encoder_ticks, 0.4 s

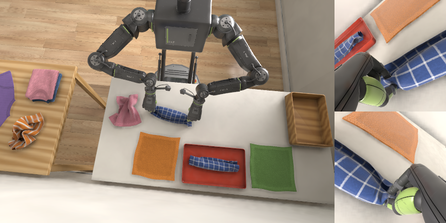R joints 74 44 -97 125 33 -80 97, 434 -120 16, 0 9 -100, 99 -12 -1, 0, tips 15 39 125, 16 53 126, 6 44 63, -10 41 57, -22 41 51. L joints 72 43 -93 118 36 -68 80, 463 102 15, -2 -8 -100, -99 12 0, 0, tips 16 -44 121, 16 -60 124, 7 -45 62, -10 -43 56, -22 -42 51. Torso joints 370. Base. Camera 776 -4 1125, -29 -3 -96, -10 99 0
2888,2546,948,3465,2424,1143,3156,0,15,39,125,16,53,126,6,44,63,-10,41,57,-22,41,51,2870,2540,989,3385,2459,1277,2954,0,16,-44,121,16,-60,124,7,-45,62,-10,-43,56,-22,-42,51,370,0,0,2048

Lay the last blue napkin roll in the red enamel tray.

2913,2551,969,3466,2480,1141,3124,0,19,75,107,24,18,106,6,45,63,-10,43,56,-21,41,51,2893,2540,1006,3397,2503,1245,2947,0,18,-66,110,21,-34,112,7,-45,63,-10,-43,56,-21,-41,51,370,0,0,2048
